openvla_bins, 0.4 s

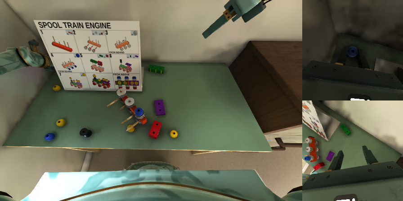R 207 -241 342, -36 14 92, 70 -61 37, 58. L -545 -224 630, -3 -20 98, 100 -5 2, 29. Base. Camera 446, 0 -51 -86

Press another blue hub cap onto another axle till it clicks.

128 128 128 128 128 128 135 128 129 121 128 128 128 0 128 128 128
